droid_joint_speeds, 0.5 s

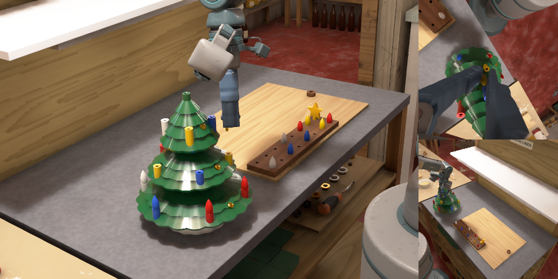R joints -28 7 113 14 67 -31, 363 239 209, -20 14 -97, -77 59 25, 13. Torso joints 163. Camera -447 891 690, 72 -53 -45, -61 -79 -6

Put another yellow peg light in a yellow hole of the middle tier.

[-0.06, 0.02, 0.05, 0.03, -0.10, 0.11, 0.89, 0.000]
